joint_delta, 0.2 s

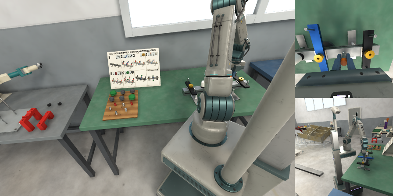R joints 58 29 -31 112 21 44 -58, 117 -461 929, 0 0 -100, -68 -74 1, 17. Torso joints 512. Base. Camera -33 451 1451, 56 -54 -63, -74 -66 -9

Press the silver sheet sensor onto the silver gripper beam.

R503506504503504492496484 B500500500
